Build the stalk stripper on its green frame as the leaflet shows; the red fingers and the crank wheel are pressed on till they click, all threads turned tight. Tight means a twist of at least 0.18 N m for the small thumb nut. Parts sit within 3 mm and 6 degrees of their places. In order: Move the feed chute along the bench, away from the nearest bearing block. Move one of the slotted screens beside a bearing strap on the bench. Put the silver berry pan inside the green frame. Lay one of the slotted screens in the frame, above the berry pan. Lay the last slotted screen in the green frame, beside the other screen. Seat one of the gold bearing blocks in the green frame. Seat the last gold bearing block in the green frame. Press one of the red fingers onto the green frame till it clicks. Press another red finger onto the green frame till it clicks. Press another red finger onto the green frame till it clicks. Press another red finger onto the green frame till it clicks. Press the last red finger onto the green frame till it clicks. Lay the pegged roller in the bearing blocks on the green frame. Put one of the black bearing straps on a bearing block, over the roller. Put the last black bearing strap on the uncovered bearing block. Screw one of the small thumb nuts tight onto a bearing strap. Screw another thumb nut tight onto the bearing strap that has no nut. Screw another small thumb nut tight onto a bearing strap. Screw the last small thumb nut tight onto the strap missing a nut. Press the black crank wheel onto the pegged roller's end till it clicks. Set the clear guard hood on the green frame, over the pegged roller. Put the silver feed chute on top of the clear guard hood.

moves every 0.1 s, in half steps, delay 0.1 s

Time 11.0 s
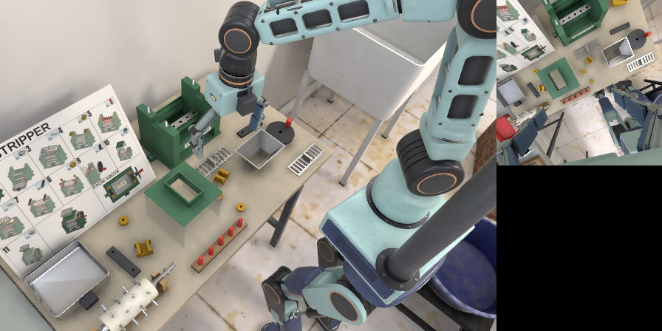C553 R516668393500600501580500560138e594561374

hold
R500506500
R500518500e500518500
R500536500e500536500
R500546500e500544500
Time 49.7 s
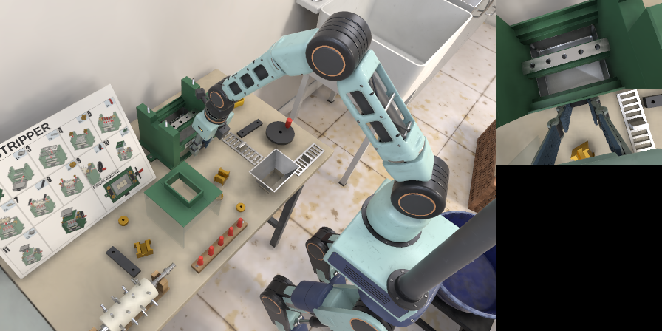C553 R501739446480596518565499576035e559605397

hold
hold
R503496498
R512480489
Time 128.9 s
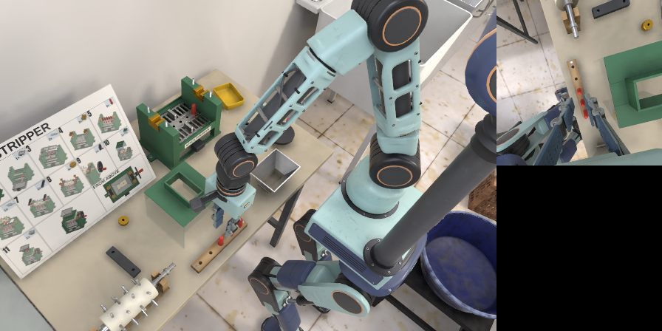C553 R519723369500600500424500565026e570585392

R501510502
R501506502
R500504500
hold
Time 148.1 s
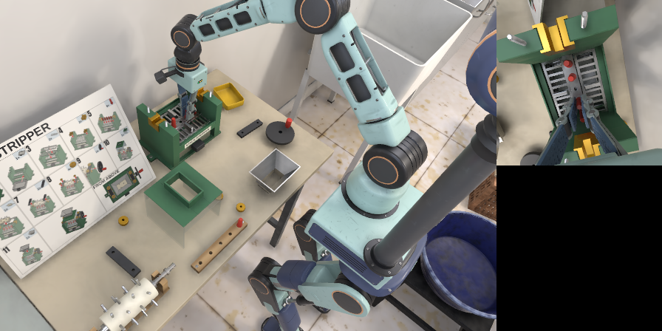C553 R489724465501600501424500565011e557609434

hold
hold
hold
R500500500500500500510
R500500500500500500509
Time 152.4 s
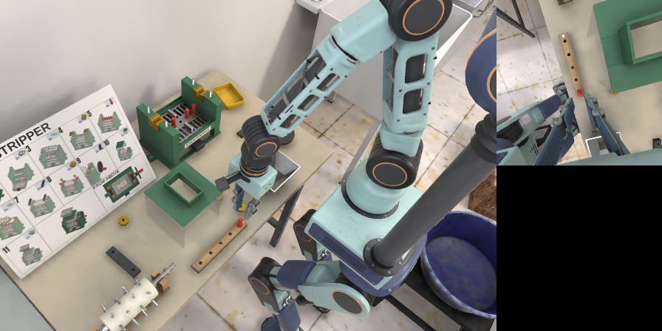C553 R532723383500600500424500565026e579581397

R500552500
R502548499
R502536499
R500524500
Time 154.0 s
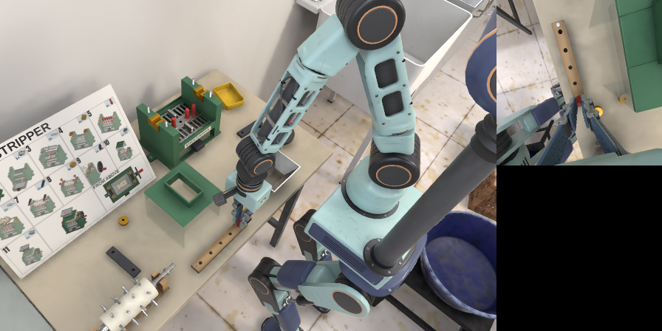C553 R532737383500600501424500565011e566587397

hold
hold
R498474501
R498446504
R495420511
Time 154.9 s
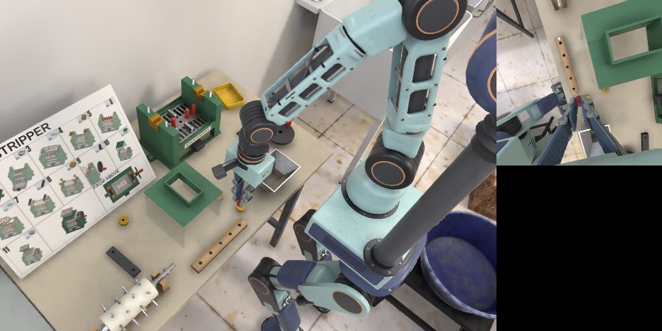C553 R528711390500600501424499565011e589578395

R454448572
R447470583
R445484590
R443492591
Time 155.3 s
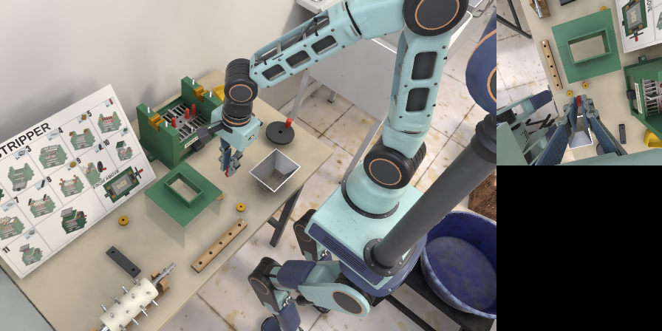C553 R517703407501600500424501565011e586580401

R443496591501500502500
R445498587
R445498590
R445498590
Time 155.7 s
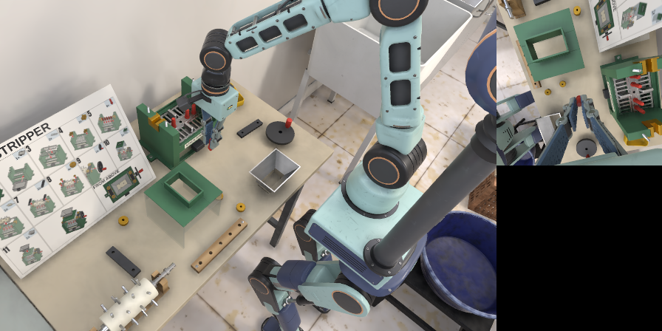C553 R507702424501600500424501565011e579583409

R445498590
R445498587
R445500587
R447510586
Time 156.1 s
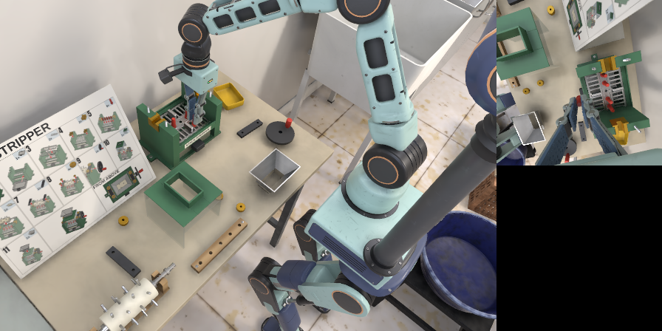C553 R493702446501600500424501565011e568594423

R451522581
R463538560
R477548537
R489544517
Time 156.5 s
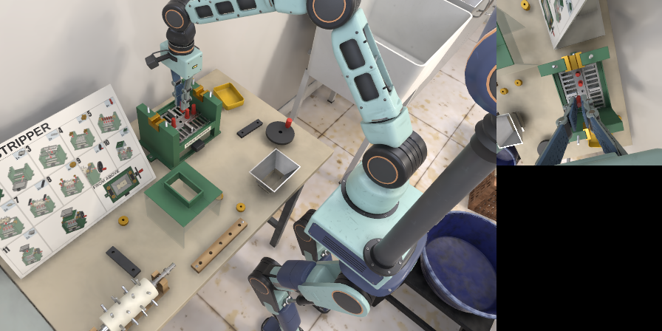C553 R485708459501600500424501565011e561602430

R496532505
R500520500
R500512500
R500508500
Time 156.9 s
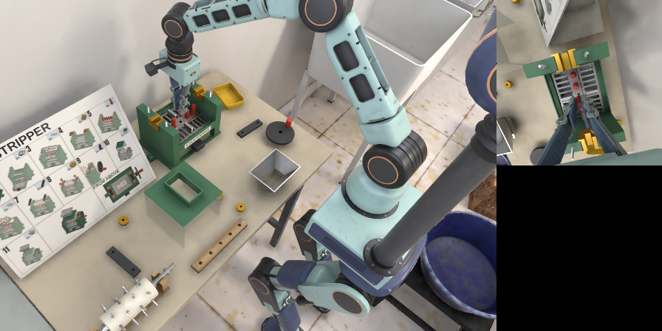C553 R484714460501600501424500565011e558606432

R500504500498500501500
hold
hold
hold
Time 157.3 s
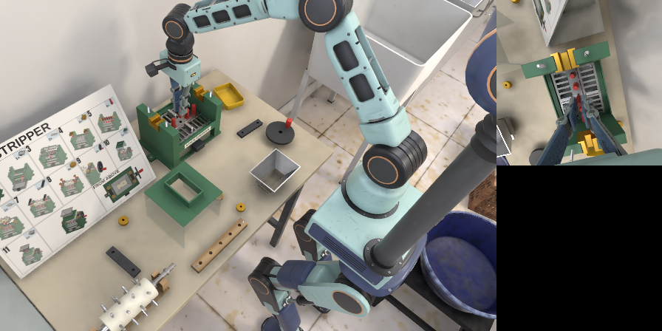C553 R484715460500600500424500565011e558607433

R499504498
R499508498
R501510497
R501510497
R500512500
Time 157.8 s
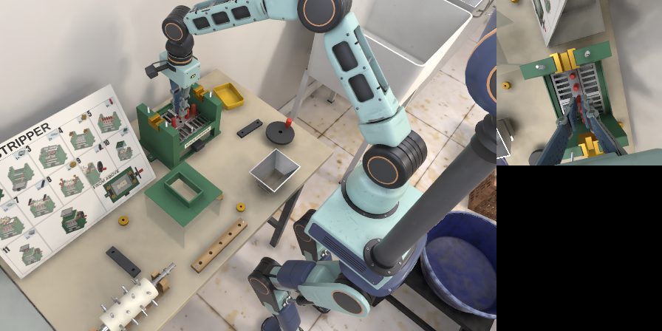C553 R484716460500600500424500565011e558607433

R500512500
R500512500
R500510500
R500512500
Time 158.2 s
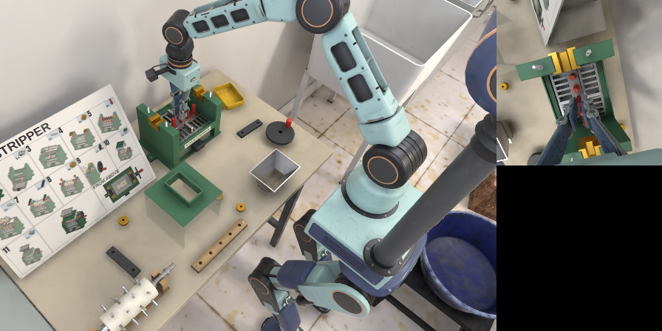C553 R484719460500600500424500565011e557608433

R500512500
R500512500
R500510500
R500512500
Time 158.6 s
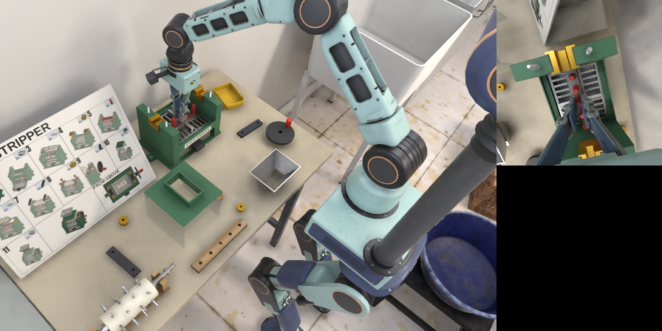C553 R484721460500600500424500565011e556609434

R500516500
R500522500
R500526500
R499528498
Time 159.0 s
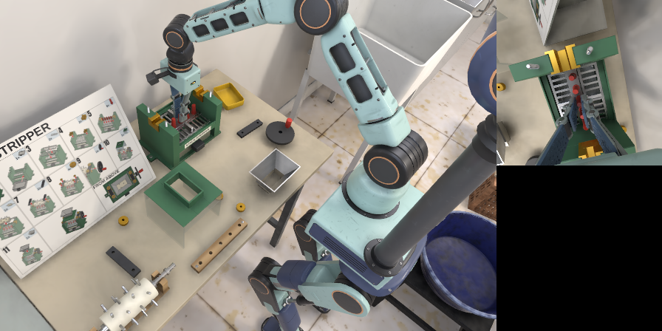C553 R484722460500600501424500565011e556609434

R498504501
hold
hold
hold
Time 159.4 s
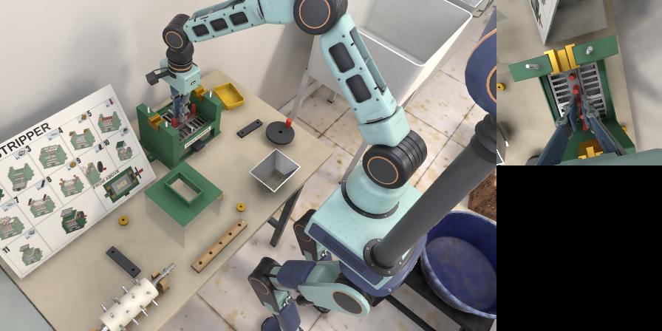C553 R484722460500600500424500565011e556609434

hold
hold
R500500500
hold
hold
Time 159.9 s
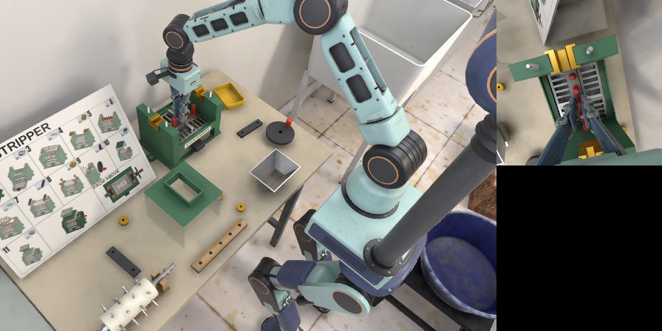C553 R484722460500600500424500565011e556609434

hold
R500500500500500500510
R500500500500500500509
hold
hold
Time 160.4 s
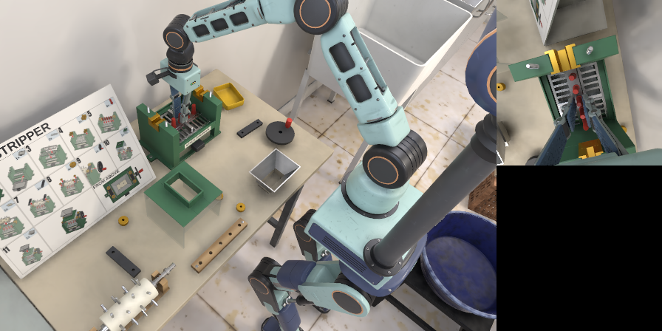C553 R484722460500600500424500565021e556609434

R500498500
R500478500
R499452498500500500540
R498426489500504500540
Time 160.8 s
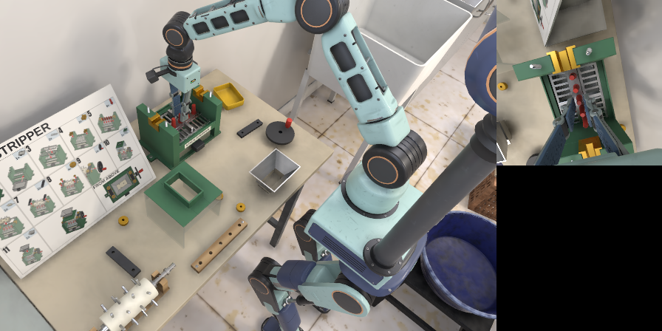C553 R484718460500600500424500565020e557608433

R497410478500508500540
R497406459500512500540
R494414441499518498540
R492428426499524498540
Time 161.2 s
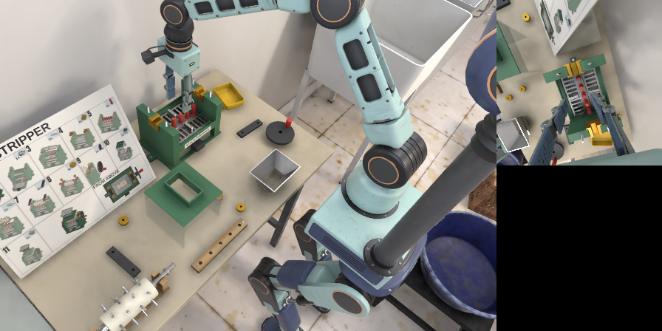C553 R484699454499600501429499570061e561600427

R490440417501526497540
R491464407499530498540
R488488400500532500540
R490504398500534500527
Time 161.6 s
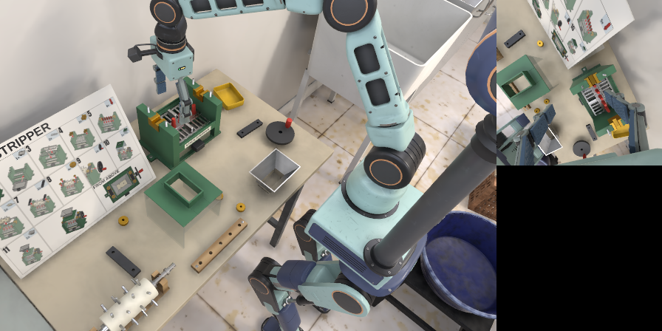C553 R482689435500600501446499584118e563594417

R489508397499534498500
R489510397499534498500
R488512395497534499500
R489512394498534501500
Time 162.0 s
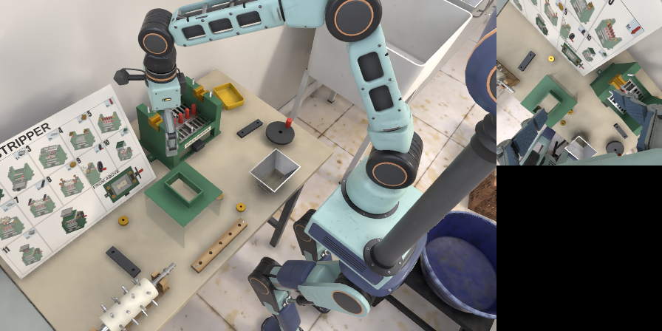C553 R479691409500600501473499596138e561592405

R489512397500532500500
R489512397500532500500
R490512398498534501500
R490512398498534501500
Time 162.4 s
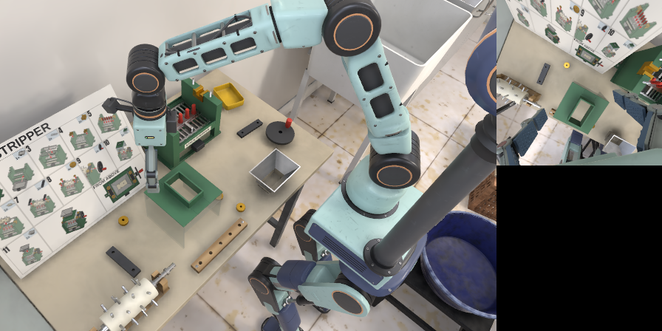C553 R476693389500600501495499600138e558592398

R489512397499532498500
R488514395499532498500
R489514397498534501500
R490514398498534501500
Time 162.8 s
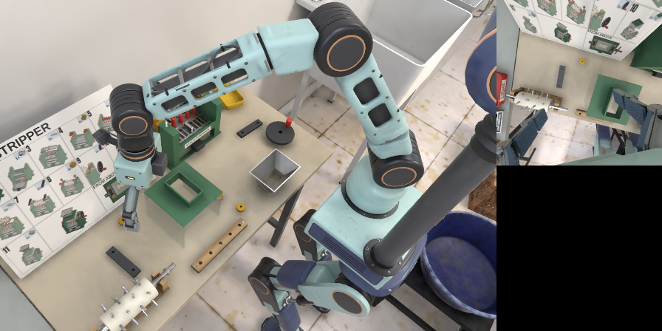C553 R473696364500600501524499597138e552596385

R490516396500534500500
R489516397500532500500
R487516398498532501500
R488522400498532501500
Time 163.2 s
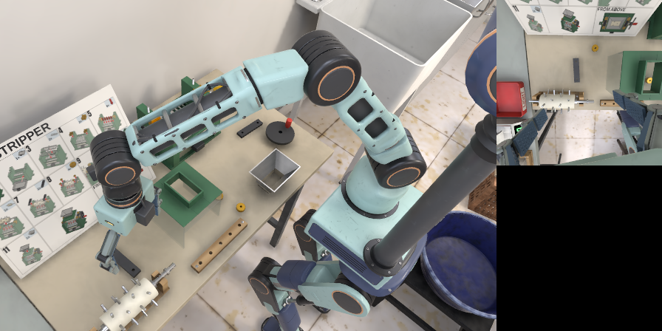C553 R471699344500600501544499590138e548600376

R490532403499532503500
R492544423499524503500
R494550451498516501500
R496546476
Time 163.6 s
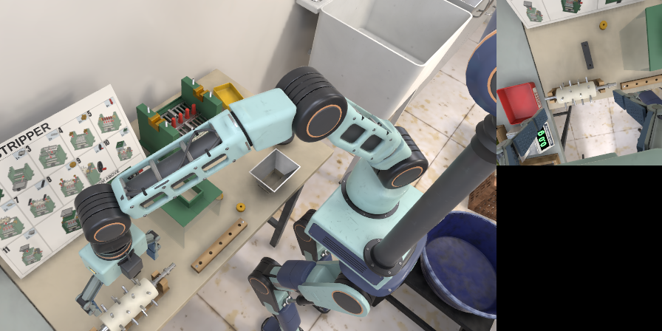C553 R469707325500600501562499578138e543609364

R499532491498502501500
R502520499
R500512500500500500500
R500508500
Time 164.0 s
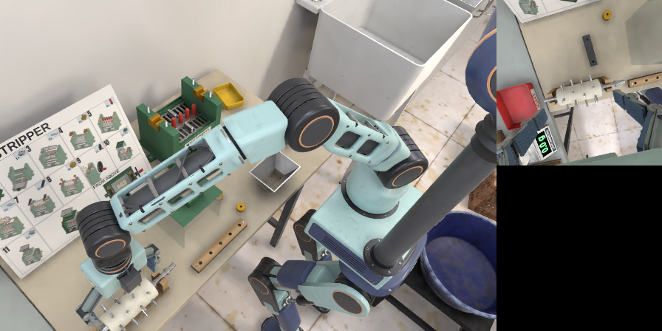C553 R469714323500600501564499577138e541613361

R500504500
R500502500
hold
hold
R500522500500502500500
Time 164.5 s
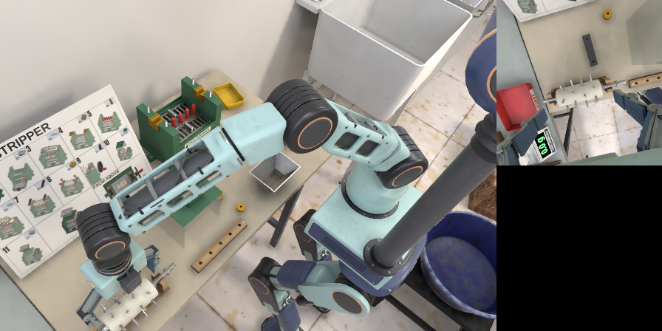C553 R469715323500600501564499577138e541613361

R500542500
R500554500500502500500
R498550501
R501540502
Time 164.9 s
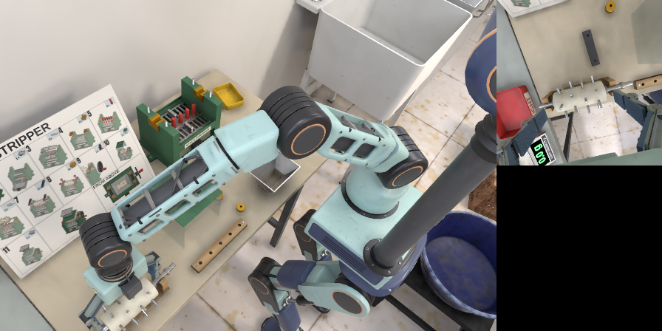C553 R469725323500600501565499576138e538617360

R500528500
R500516500
R500512500
R500508500
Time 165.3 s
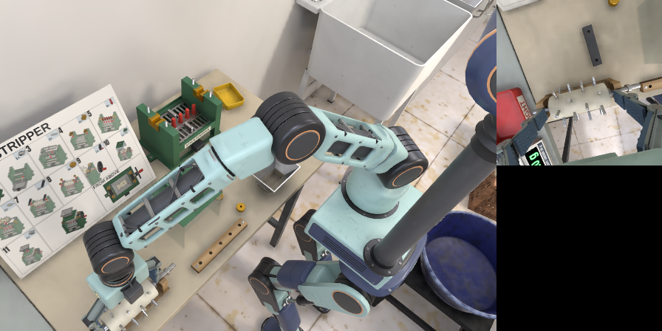C553 R469729323500600501565499576138e537619360

R500504500
hold
R500500500500500500460
R500500500500500500460
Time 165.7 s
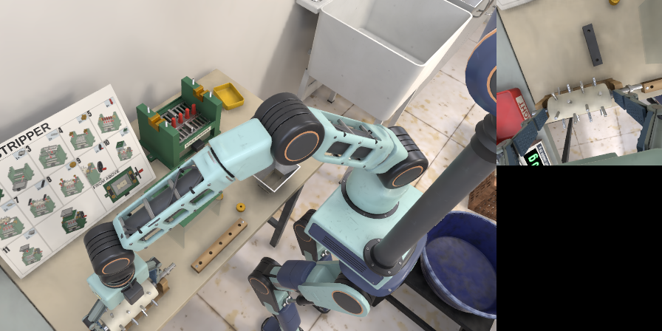C553 R469730323500600501565500576137e537619360

R500500500500500500460
R500500500500500500460
R500500500500500500490
R500500500500500500490
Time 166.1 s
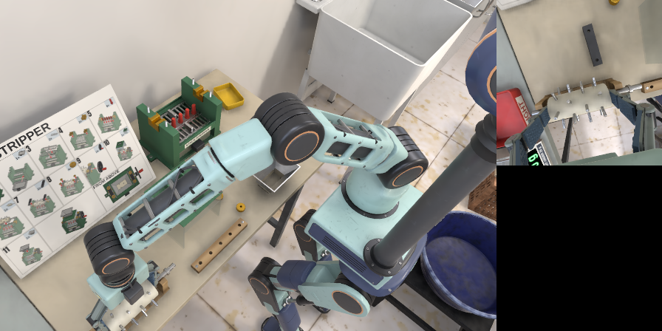C553 R469730323500600501565500576123e537620360

R500500500500500500490
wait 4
R498472501
R501444504
R501414516
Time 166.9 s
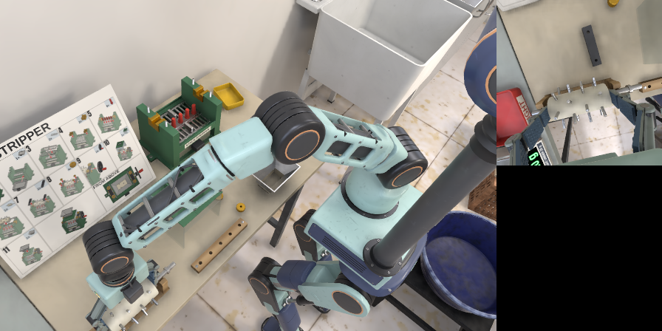C553 R469727323500600501565499576123e538619360

R504400535
R506404559
R508422577
R510438587
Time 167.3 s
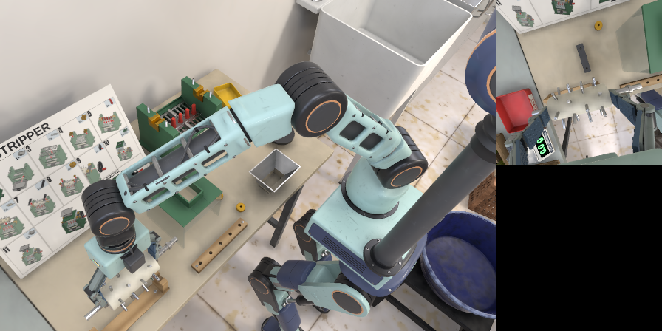C553 R470706335500600501565500576123e545605368

R511446592
R511450596
R510452597
R510452597
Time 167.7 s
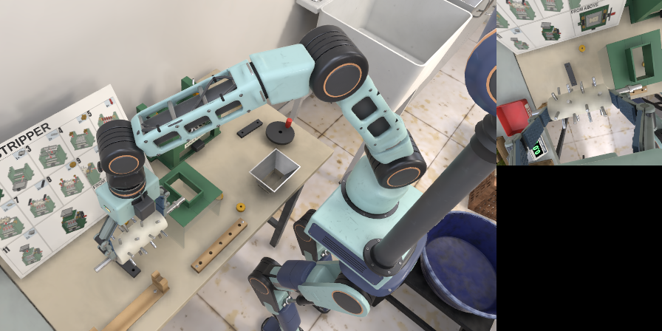C553 R472697353500600500565500576123e551598376

R511454599
R512462600
R513468602
R511474603500500500500
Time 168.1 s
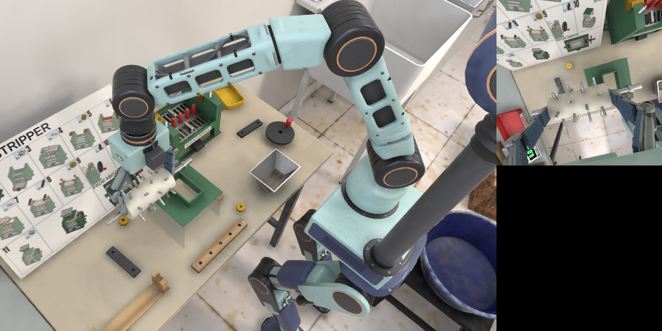C553 R475688375500600500565500576123e557592385

R511478603
R511482606
R512486605
R512488608
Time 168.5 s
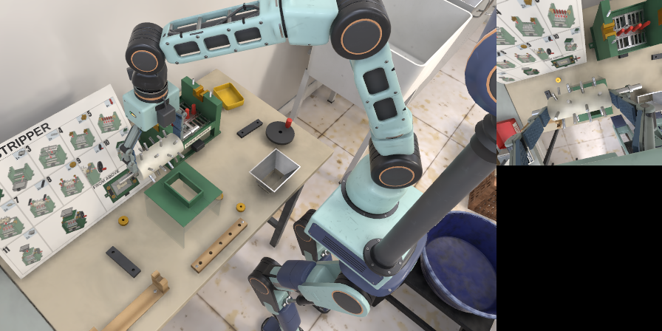C553 R477685398500600500565500576123e561590393

R512488608
R513486606
R512486605
R511488606
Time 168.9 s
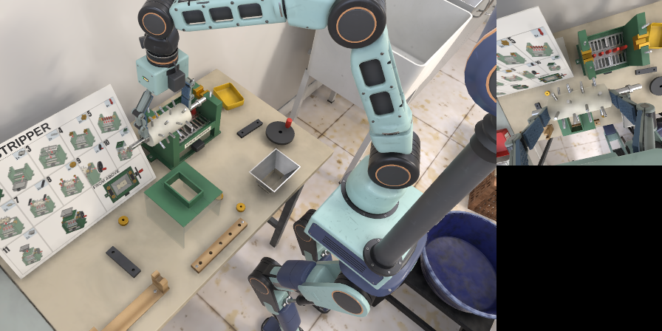C553 R480683421500600500565500576123e562590401

R512490608
R511494606
R512500605
R510526594
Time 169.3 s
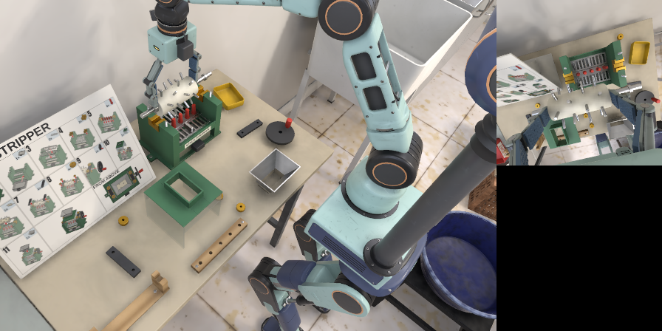C553 R483682445501600500565500576123e561593409

R510548580
R506564552501500502500
R504564528
R501550509
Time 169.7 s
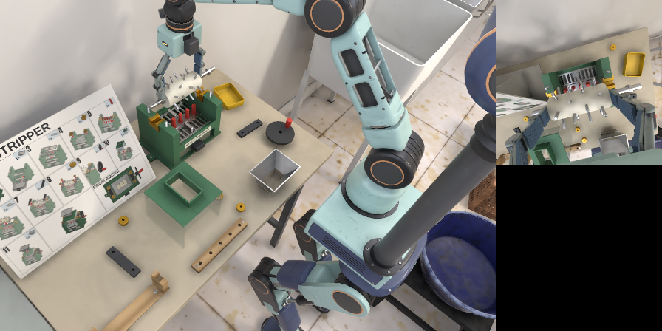C553 R485693460500600500565500576123e558598418

R501532502
R502518499
R500510500
R500504500
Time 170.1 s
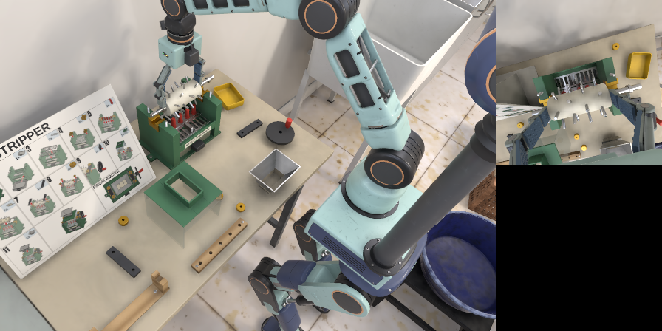C553 R485701460500600500565500576123e556600420

hold
R502498499
hold
hold
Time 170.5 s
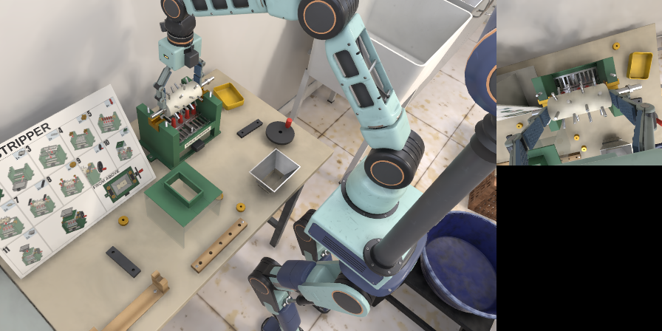C553 R485702460500600500565500576123e556601420

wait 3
R500500500
R500504500502500499500
R500508500
R499508498
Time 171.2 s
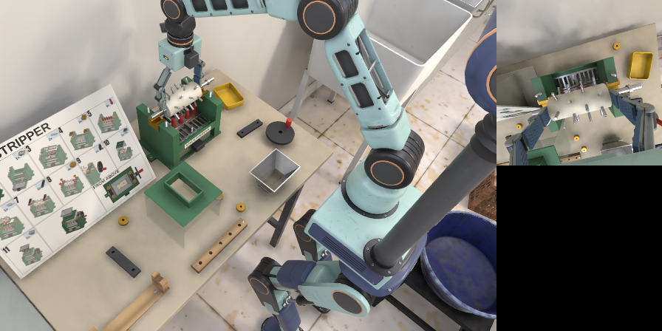C553 R485703461500600501565499576123e555601420

R500506500
R502506499
R502506499
R500508500
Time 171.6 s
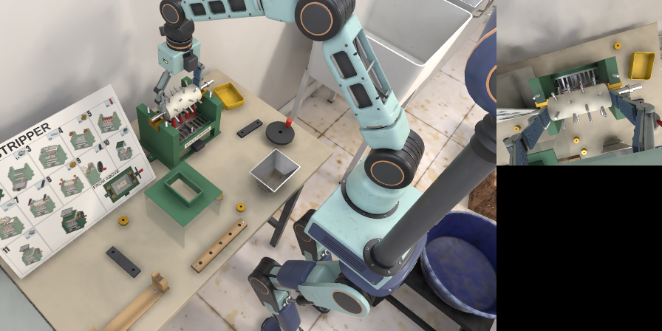C553 R484705460501600501565499576123e555602420

R500508500
R500506500
R502506499
R502508499
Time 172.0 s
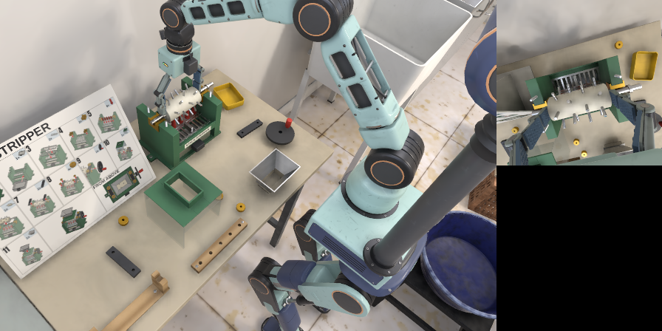C553 R484708460501600501565499576123e554602420

R502508499
R500506500
R500510500
R500496500
